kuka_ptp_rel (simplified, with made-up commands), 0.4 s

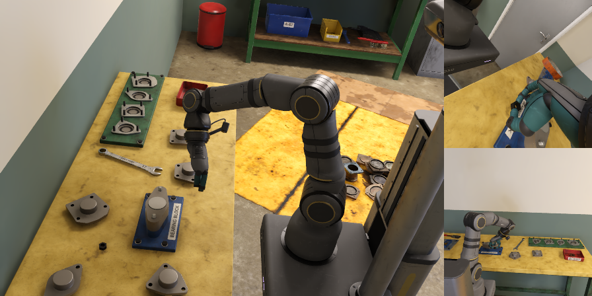R joints 15 11 -13 109 33 87 -135, 361 -58 85, 0 3 -100, -12 99 3, 6, tips 15 25 90, 16 51 92, 5 37 55. Torso joints 469. Base. Camera 350 812 836, -3 -81 -58, -99 -4 11

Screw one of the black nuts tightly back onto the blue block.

PTP_REL {A1 -3.66, A2 21.75, A3 7.00, A4 -33.00, A5 -11.63, A6 17.57, A7 -14.82}
GRIP(0.0)
SET_middle({middle_x 0.0, middle_y 0.5, middle_z -1.5})
